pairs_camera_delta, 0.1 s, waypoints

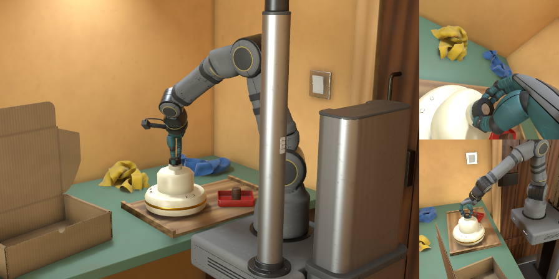R -102 58 1619, -1 97 24, 11 -24 96, 28, tips 13 18 105, 21 59 105, 5 60 105. Base. Camera 617, 0 -97 -25

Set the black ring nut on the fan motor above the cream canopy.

position x=+2 y=+0 z=+0 rotation rx=+0.0 ry=+25.3 rz=+5.9 grip=-15 thumb thumb_x=+1 thumb_y=+17 thumb_z=-4 index index_x=-2 index_y=-8 index_z=-2 middle middle_x=+0 middle_y=-10 middle_z=-3 | base forward=+0 left=+0 turn_left=+0.0
